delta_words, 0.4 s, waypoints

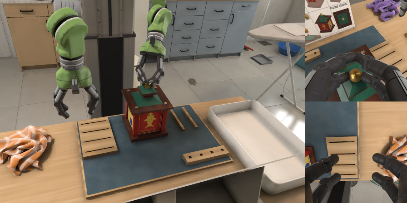R -191 466 579, 0 100 0, -94 0 -33, 54, tips 18 -35 147, 18 35 147, -18 35 147, -18 -35 147. L 17 441 729, -12 69 -71, -99 0 17, 0, tips 18 4 146, 18 -6 147, -18 -16 145, -18 14 145. Base. Camera 679, 5 59 81, 100 -8 0

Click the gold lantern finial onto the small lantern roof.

R right 0 close 1t500499500i500500500m500500500r500500500 L down 8 open 1t500477486i500534477m500531483r500469483
